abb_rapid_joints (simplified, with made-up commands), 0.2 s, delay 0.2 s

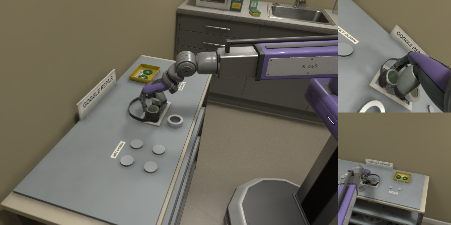R joints 0 84 98 -12 -49 20, 736 -20 900, 0 0 -100, 96 -27 0, 43, tips 15 17 122, 24 74 123, 7 76 123, -8 30 69, -17 31 62. Torso joints 663. Base. Camera 686 752 1467, -2 -80 -60, -100 -2 5
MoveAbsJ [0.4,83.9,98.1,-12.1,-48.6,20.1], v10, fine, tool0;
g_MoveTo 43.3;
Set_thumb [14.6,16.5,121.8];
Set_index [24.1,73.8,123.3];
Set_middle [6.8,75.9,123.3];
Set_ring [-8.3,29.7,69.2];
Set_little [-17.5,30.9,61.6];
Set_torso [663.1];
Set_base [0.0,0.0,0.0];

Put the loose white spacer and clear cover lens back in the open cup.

MoveAbsJ [0.5,83.7,97.2,-12.0,-48.2,20.2], v20, fine, tool0;
g_MoveTo 45.6;
Set_thumb [14.6,15.5,121.7];
Set_index [24.0,74.8,123.3];
Set_middle [6.8,76.9,123.3];
Set_little [-17.4,30.9,62.4];
Set_base [-0.1,0.0,0.0];
